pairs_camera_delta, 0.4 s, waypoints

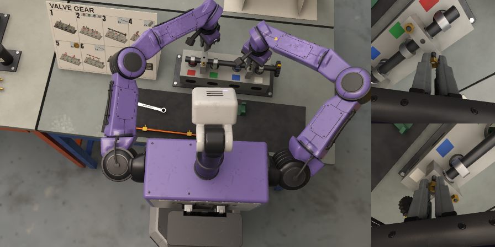R 248 -220 1404, 0 31 95, -76 -62 20, 12. L 76 -298 1427, 0 32 95, -56 -78 26, 12. Base. Camera 1448, 0 -31 -95

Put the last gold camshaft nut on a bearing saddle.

R: position x=+0 y=+0 z=+0 rotation rx=+0.0 ry=+0.0 rz=+0.1 grip=-12 | L: position x=+0 y=-1 z=+3 rotation rx=+0.2 ry=+0.0 rz=-0.1 grip=-12 | base forward=+0 left=+0 turn_left=+0.0
